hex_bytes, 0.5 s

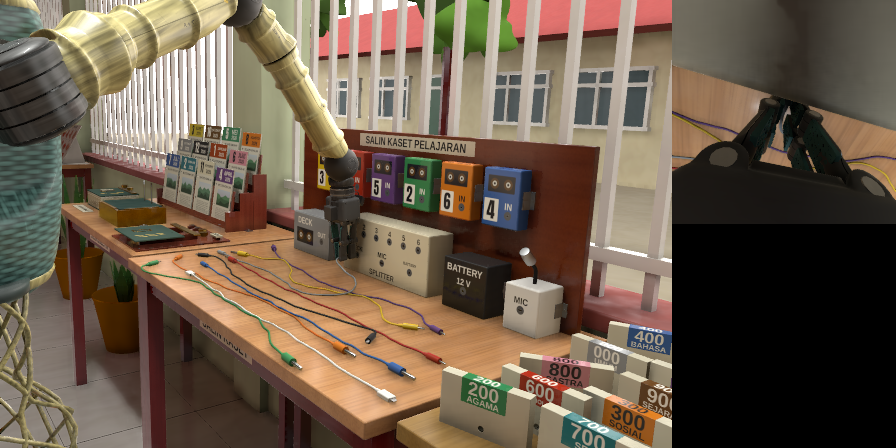R 33 365 1554, 7 100 6, 58 1 -81, 11. Base. Camera 425, 1 18 98, 100 -3 0

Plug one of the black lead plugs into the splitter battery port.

7DD8037B7800800800C50800800800
